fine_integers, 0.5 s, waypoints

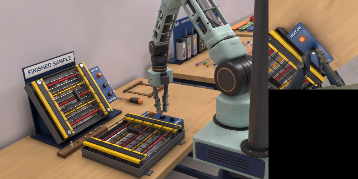R 457 -206 97, 0 0 -100, -44 -90 0, 20. Base. Camera -316 909 714, 60 -72 -36, -79 -61 -8
45713,-20605,9677,-30579,7125,-56,1968,0,0,0

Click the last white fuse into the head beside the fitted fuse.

50717,-13864,13502,-30857,5863,8,2272,3,0,0
